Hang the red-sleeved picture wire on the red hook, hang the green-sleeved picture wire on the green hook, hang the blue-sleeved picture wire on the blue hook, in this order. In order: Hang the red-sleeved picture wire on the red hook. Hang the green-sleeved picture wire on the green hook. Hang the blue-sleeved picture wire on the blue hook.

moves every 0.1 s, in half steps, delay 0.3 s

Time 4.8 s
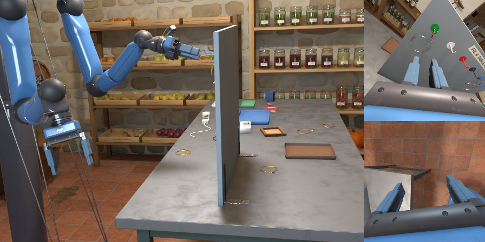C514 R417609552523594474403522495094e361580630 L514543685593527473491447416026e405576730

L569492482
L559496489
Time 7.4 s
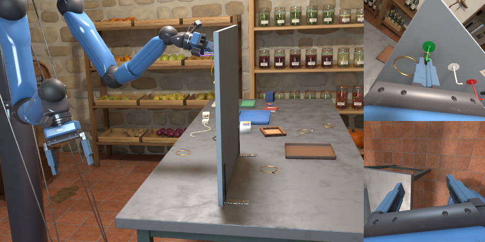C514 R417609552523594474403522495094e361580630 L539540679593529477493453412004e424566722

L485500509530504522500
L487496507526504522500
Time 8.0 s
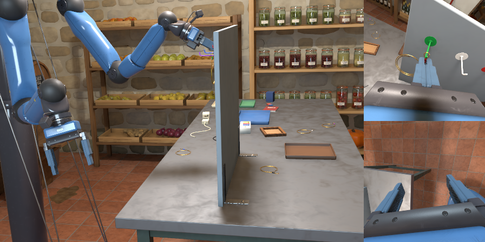C514 R417609552523594474403522495094e361580630 L534540682584553487495483402004e431560717

L490488503
L488486503
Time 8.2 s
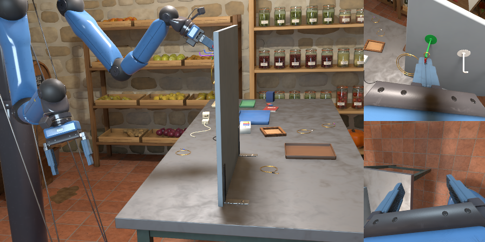C514 R417609552523594474403522495094e361580630 L533539682579560489495489401004e434557716

L480484504500498498500
L470482501
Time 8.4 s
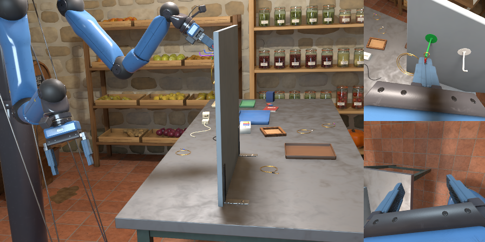C514 R417609552523594474403522495094e361580630 L532538682576564490495491401004e435556715

L464484479500500496500
L462486453
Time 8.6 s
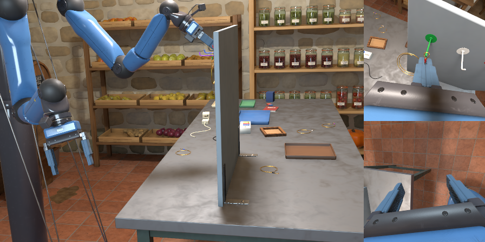C514 R417609552523594474403522495094e361580630 L531537683576564490494491401004e436555715

L468492427502500498500
L474498406
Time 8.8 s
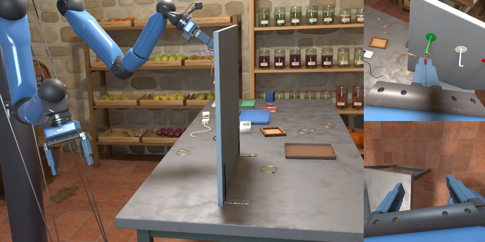C514 R417609552523594474403522495094e361580630 L529536683576564490495491401004e435556714

L477502398
L479502399500502502500
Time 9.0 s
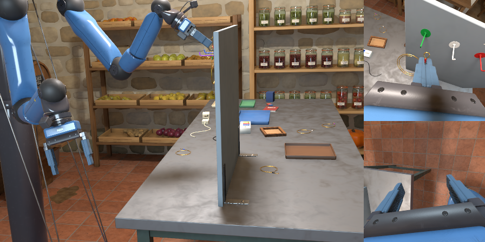C514 R417609552523594474403522495094e361580630 L524534678577563490495490401004e433557712

L480500407
L481500419
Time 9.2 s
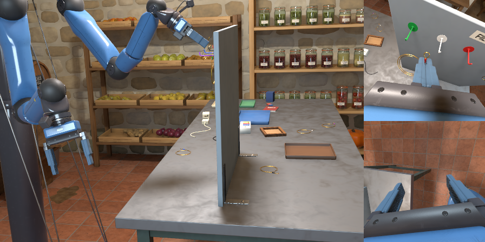C514 R417609552523594474403522495094e361580630 L521533668578562490495491401004e431555706

L485500441502500500500
L491498465
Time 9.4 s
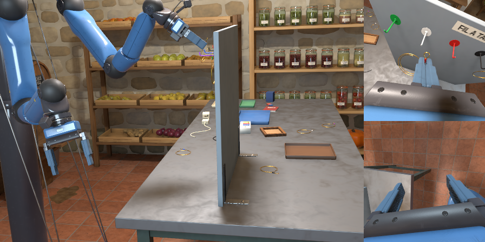C514 R417609552523594474403522495094e361580630 L519534660577563490495492401004e429552700

L495500484
L500500496
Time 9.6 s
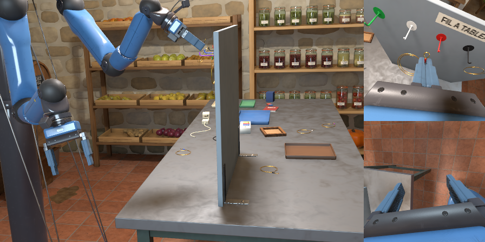C514 R417609552523594474403522495094e361580630 L516534648577563490494492401004e428550696

hold
hold
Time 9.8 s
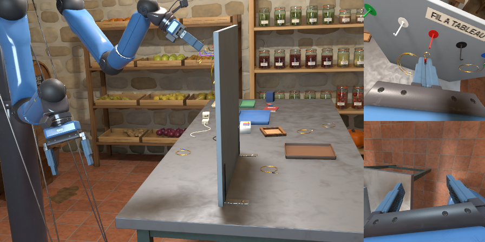C514 R417609552523594474403522495094e361580630 L515534643577563491494493400004e428548693

hold
hold
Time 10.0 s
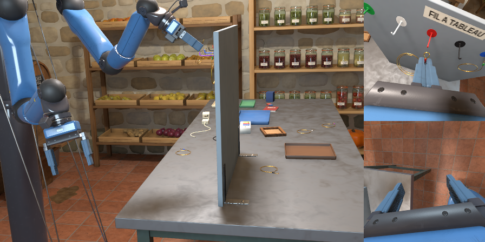C514 R417609552523594474403522495094e361580630 L515534643577563491494493400004e427548693

hold
hold
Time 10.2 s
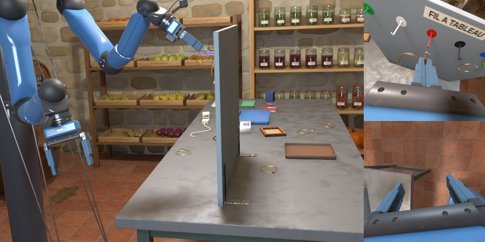C514 R417609552523594474403522495094e361580630 L515534643577563491494493400004e428548693

L510504499
L520508498
L528510498498498500500
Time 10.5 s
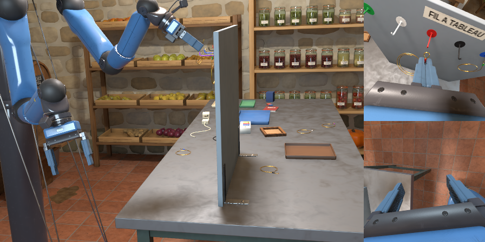C514 R417609552523594474403522495094e361580630 L515534643577563491494493400004e428548693

L528510496
L522512496
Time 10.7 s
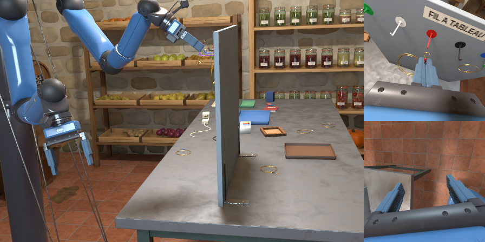C514 R417609552523594474403522495094e361580630 L516535643577563491494493400004e428548693

L514512497
L508510497
